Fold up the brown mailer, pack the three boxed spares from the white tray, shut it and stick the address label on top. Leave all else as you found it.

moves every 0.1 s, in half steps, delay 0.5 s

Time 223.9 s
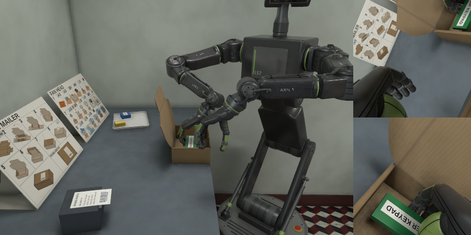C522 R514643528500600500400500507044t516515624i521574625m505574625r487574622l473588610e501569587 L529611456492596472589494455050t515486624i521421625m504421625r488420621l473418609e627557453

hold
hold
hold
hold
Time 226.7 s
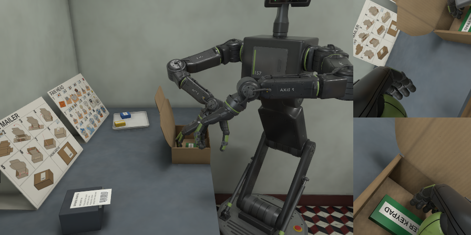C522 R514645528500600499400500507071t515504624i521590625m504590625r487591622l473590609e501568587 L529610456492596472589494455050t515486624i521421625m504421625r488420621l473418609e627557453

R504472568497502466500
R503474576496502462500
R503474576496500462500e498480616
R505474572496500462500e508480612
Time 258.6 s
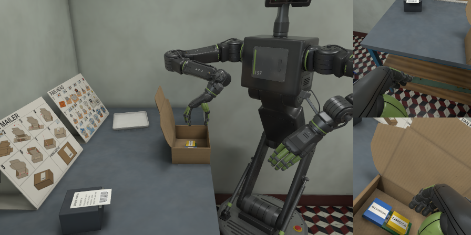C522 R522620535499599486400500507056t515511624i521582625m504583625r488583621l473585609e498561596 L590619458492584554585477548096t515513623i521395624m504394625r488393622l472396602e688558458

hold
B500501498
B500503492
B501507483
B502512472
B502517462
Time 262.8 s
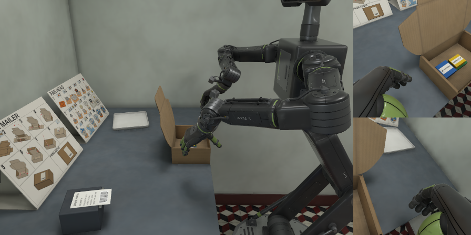C522 R539620575489599492441500581056t515511624i521582625m504583625r488583621l473584609e571561632 L521619474538583541590476464096t515513623i521395624m504394625r488393622l472396602e581559399

R489504474499464496500 L445500555515490485500
R491504474501464496500 L474496570510496493500
R491502474499464498500 L495498548505498497500
R491502473499466498500 L501498517
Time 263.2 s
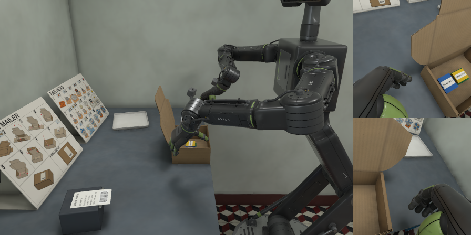C522 R536621568495599490422502562043t516520624i521577625m504579625r488580621l473582609e571560632 L508618480548569554588459474096t515513623i521395624m504394625r488393622l472396602e567563408

R491502473499466498500
R492502471499464496500e495490495
R489502472499464496500e494490492
R489504472499464498500e493492490
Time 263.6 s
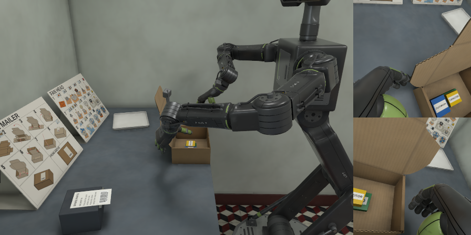C522 R534622562501599490408505538049t515515624i521579625m504579625r488580621l473582609e570558632 L497617492551558563584453475096t515513623i521395624m504394625r488393622l472396602e558566417

R489504474499466498500
R489502474501466498500
R491502473499464498500
R491506473499464496500
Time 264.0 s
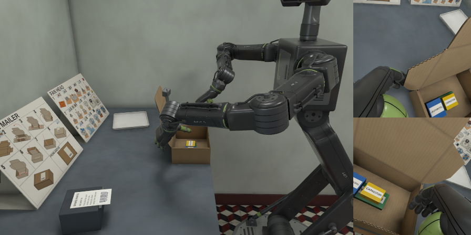C522 R531623556507599491401508512049t515515624i521579625m504579625r488580621l473582609e569556631 L497618493551558564585453476096t515513623i521395624m504394625r488393622l472396602e558566417

R486510475499466496500
R486518477495466496500
R481536486490468497500
R475554493486472498500e497524495
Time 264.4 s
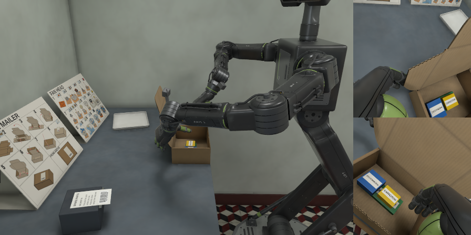C522 R529624549511599494402510485049t515515624i521579625m504579625r488580621l473582609e568555629 L497618493551558564585453476096t515513623i521395624m504394625r488393622l472396602e558566417

R479560500486482498500e500530494 Le498496501
R488558505490490499500
R495554505
R501548502 L504498501
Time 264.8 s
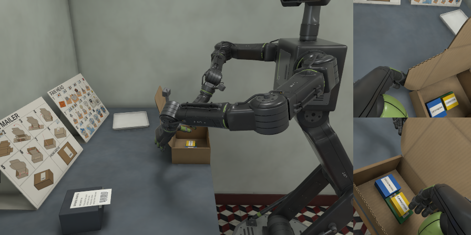C522 R525628544516599495410513459049t515515624i521579625m504579625r488580621l473582609e566557626 L497618493551558564585453476096t515513623i521395624m504394625r488393622l472396602e558566417

R507536504
R510534507m499506503r499504502
Rm499508504r499505502
Rm499509504r499506502
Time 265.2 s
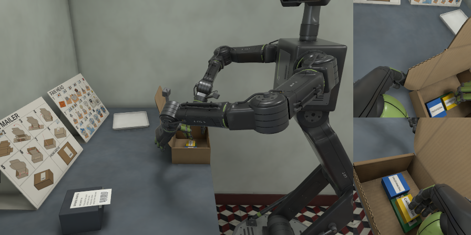C522 R521641543519598490416510447049t515515624i521579625m504579625r488580621l473582609e566564625 L497618493550558564585453476096t515513623i521395624m504394625r488393622l472396602e558566417

Rm499511505r499508502
Ri501503501m499512505
Rm499514505r499510503 L497500503
Rm499515506r499510503
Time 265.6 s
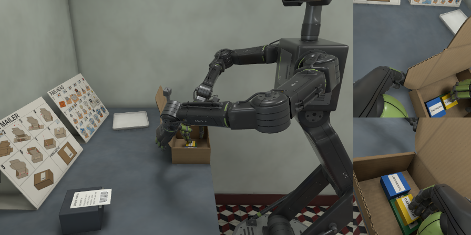C522 R520642543515598488416506447046t515515624i521578625m504573622r488575620l473582609e566565625 L497617493550558564585453476096t515513623i521395624m504394625r488393622l472396602e558566418

Rm499516505r498511502 L497500503
Ri500502500m499517505r498511502
Rm498518505r498512502
Rm498519505r498513502
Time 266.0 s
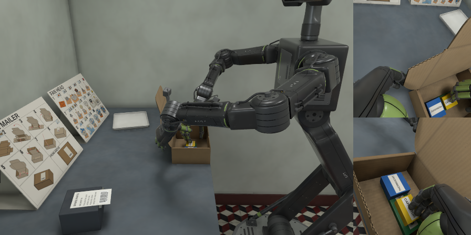C522 R520642543514598488416505447046t515515624i521578625m504574623r488576621l473582609e566565625 L497617493550558564585453476096t515513623i521395624m504394625r488393622l472396602e557566418

Ri500499500m498520506
Rr498514502
Rm499520505
Rm499521505r498514501
hold
Rm499521504r498514501
Rm498522504r499514501
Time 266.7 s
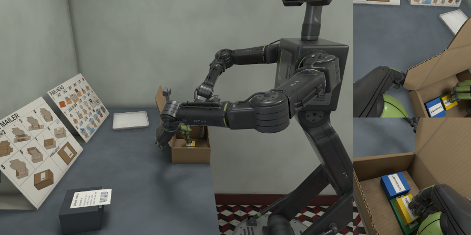C522 R520642543514598488415505447048t515515624i521580626m504576624r487578622l473582609e566565625 L497617493550559564585453476096t515513623i521395624m504394625r488393622l472396602e557566418

L501500498499498502500
Rm498523504 L523496494498494506500
L544492492498492508500
L551492502497488512500
Rm498523504 L551494519496486513500
Rm498523504r499513500 L545494533498486516500m500501501
Rm498524503 L539494544498486516500
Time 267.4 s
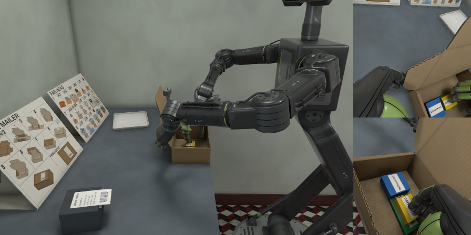C522 R520642543514598488415505447048t515515624i521580626m504576624r487580622l473582609e566565625 L498617493549559564586454477096t515513623i521395624m504394625r488393622l472396602e560565415

L531494552498486516500e498488499
L520494560497486518500i502504501
Rr500511501 L509496565498484520500i503505502
Rr500510501 L498502566498482522500i504506502
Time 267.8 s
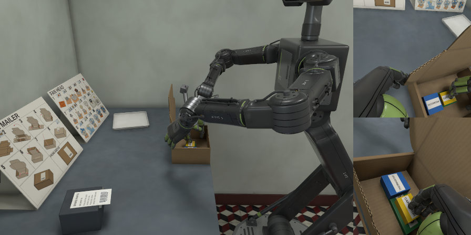C522 R520642543513598488415505447048t515515624i521580626m504577624r487580622l473582609e566565625 L509616495536565566592462487096t515513623i520392623m504392624r488393622l472396602e568562407

L486504563498482522500i504506503
Rm497523504r500509501 L479508559498482522500i504505502
L469514551496482520500i503502501
Rr500508501 L463518543497482518500
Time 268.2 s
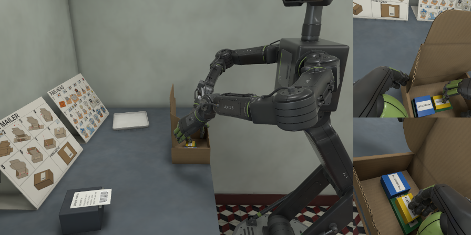C522 R520642543513598488415505447049t515515624i521580626m504578624r487582621l473582609e566566625 L515615505519571567597475499096t515513623i518391623m504394626r488393622l472396602e566562409

Rr500507501 L453520532498486514500i502499500e472530546
L454522522499490510500i501498499e479520536
Rr500506502 L468514510i501497499
Li499497499
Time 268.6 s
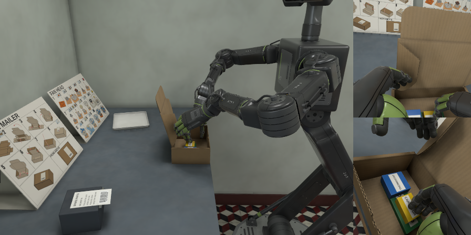C522 R520642543513598488415505447049t515515624i521580626m504578624r487582621l473582609e566566625 L512616517497574567599492513096t515512623i521398625m504394626r488393622l472396602e558571418

Rr500505502 Li498496498m500498499
hold
Rm497522503r500504501 Li499498499
Lm500497500
